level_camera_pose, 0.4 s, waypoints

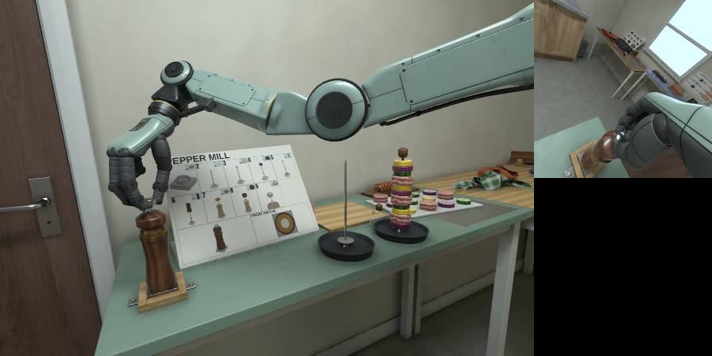R -237 119 485, 0 100 0, -59 0 -81, 13, tips 19 40 148, 30 74 150, 8 71 149, -14 52 68. Base. Camera 325, -1 19 98, 100 6 0
R441530371500600500441500419013t500500500i500500500m500500500r500500500 B500500500

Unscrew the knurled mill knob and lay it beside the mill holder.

R441529371501600500440500420000t502530488i497482493m499488494
